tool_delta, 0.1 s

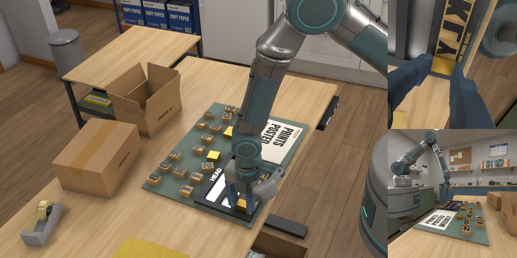R 59 939 814, 0 100 0, 87 1 -50, 35. Base. Camera 982, -6 62 78, 99 10 0

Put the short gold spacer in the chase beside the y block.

R500499504500500500490 B500500500
